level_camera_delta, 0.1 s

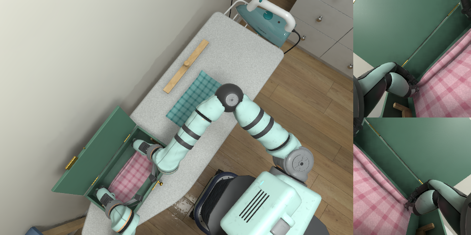R -157 1013 139, -20 97 15, -80 -25 55, 0, tips 13 34 103, 17 46 105, 3 45 104. L -274 1012 -28, -20 97 14, 80 25 -55, 0, tips 12 -34 103, 17 -45 105, 4 -44 104. Base. Camera 1921, -1 97 25, 100 1 0

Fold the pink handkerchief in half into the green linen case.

R496507503500500501500t501508497i500494497m500499499 L496507503501500501500t502491496i500507497m500500499 B500500500
